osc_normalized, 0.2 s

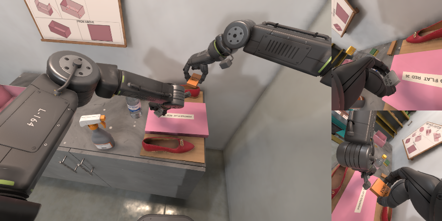R 574 -91 1100, 0 0 -100, 41 91 0, 31, tips 14 16 104, 20 60 106, 5 59 105, -9 36 47, -18 35 43. L 565 38 919, 0 0 -100, -74 -68 0, 30, tips 13 -17 104, 20 -60 105, 5 -60 105, -8 -34 53, -17 -33 48. Base. Head 2 51. Camera 131 1 1466, 62 2 -78, 3 -100 0

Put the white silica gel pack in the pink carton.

[0.001, -0.002, 0.003, 0.000, 0.000, 0.000, 0.60, 0.000, 0.000, 0.000, 0.000, 0.000, 0.000, 0.000, 0.000, 0.000, 0.000, 0.000, 0.000, 0.000, 0.000, 0.000, 0.001, 0.009, 0.066, 0.001, -0.002, -0.206, 0.61, 0.000, 0.000, 0.000, 0.000, 0.000, 0.000, 0.000, 0.000, 0.000, 0.000, 0.000, -0.009, -0.003, 0.000, -0.006, 0.000, 0.000, 0.000, 0.000, 0.000]
